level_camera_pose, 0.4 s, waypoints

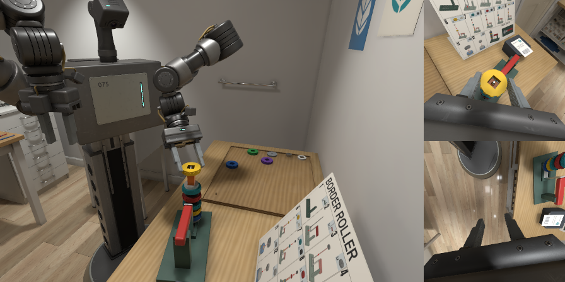R -363 224 527, 0 100 0, 100 0 -7, 45. L -57 334 594, 32 69 -65, -90 0 -44, 56. Camera 1377, 0 40 92, 100 -1 0
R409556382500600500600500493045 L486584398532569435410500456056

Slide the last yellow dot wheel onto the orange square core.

L486585399532569435410500456047
